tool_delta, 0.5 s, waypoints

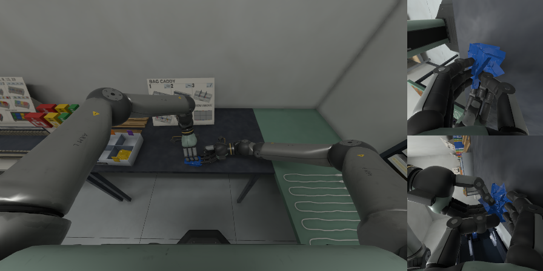R -22 596 400, -98 21 1, 21 98 0, 20, tips 0 27 111, 23 65 147, 0 65 147, -23 64 147. L -56 631 389, 15 90 -42, 8 41 91, 0, tips 0 10 145, 23 -10 147, 0 -8 146, -23 -10 147. Base. Head 0 49. Camera 1430, 0 75 66, 100 0 0

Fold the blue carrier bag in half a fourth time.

R500503500499500500501t500500500i500507497m500501500r500501500 L500511503508500500500t500499500i500500500m500505498r500499500 B500500500
